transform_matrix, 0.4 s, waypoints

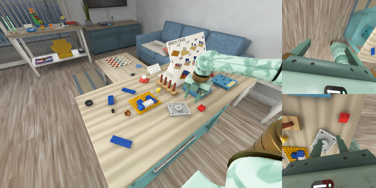R 391 -507 862, 1 0 -100, -96 -30 -1, 44. L 534 382 1063, 0 0 -100, 0 -100 0, 110. Base. Camera 180 -47 1279, 62 -41 -67, -56 -83 0
right matrix: 0.296 -0.955 0.013 0.391 -0.955 -0.296 -0.001 -0.507 0.005 -0.013 -1.000 0.862; gripper: 0.044
left matrix: 1.000 0.000 -0.001 0.534 0.000 -1.000 -0.003 0.382 -0.001 0.003 -1.000 1.063; gripper: 0.110
base: 0.000 0.000 0.000

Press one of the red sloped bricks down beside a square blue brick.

right matrix: -0.013 -1.000 0.002 0.343 -1.000 0.013 -0.003 -0.565 0.003 -0.003 -1.000 0.840
left matrix: 1.000 0.000 0.000 0.534 0.000 -1.000 -0.002 0.382 0.000 0.002 -1.000 1.063
